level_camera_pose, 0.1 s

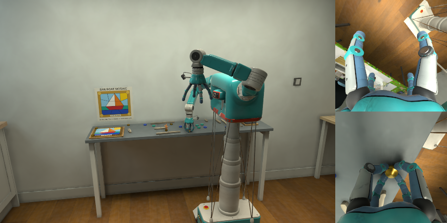R 180 725 2020, 0 100 1, -39 1 -92, 23, tips 0 -17 123, 18 0 122, 0 20 123, -18 0 123. L 149 253 1196, 0 100 0, -13 0 99, 126, tips 0 73 123, 73 0 123, 0 -73 123, -73 0 123. Base. Camera 738, -1 26 97, 100 2 0
R545681755500600501461501408023t500500500i500500500m500500500r500500500 L537563549500600500487500599126t500500500i500500500m500500500r500500500 B500500500

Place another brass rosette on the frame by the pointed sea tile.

R545680755500600501461501408008t500510495i485500493m500485493r516500492
